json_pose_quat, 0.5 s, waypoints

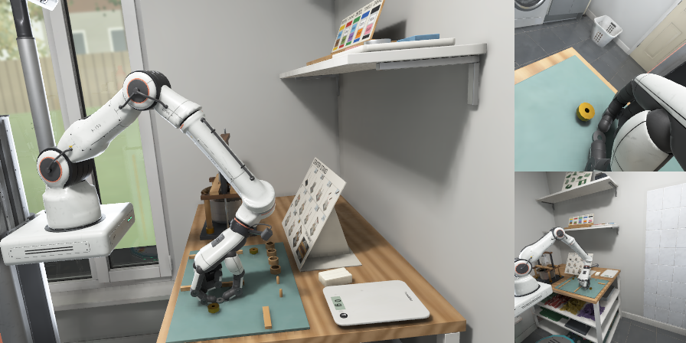R 490 -210 5, 0 0 -100, -98 -22 0, 5, tips 24 48 155, 26 85 156, 9 62 96, -14 57 86, -30 57 78. Base. Camera 589 -1141 554, 3 98 -21, 100 -5 -8
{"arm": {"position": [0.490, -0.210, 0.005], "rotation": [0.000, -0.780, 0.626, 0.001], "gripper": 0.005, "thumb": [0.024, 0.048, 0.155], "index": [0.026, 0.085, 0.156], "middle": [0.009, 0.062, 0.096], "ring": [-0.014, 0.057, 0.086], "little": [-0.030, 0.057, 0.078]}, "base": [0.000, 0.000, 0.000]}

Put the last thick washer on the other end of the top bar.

{"arm": {"position": [0.489, -0.210, 0.017], "rotation": [0.001, -0.780, 0.626, 0.001], "gripper": 0.000, "thumb": [0.025, 0.051, 0.153], "index": [0.026, 0.083, 0.155], "middle": [0.009, 0.064, 0.092], "ring": [-0.014, 0.059, 0.082], "little": [-0.030, 0.058, 0.075]}}
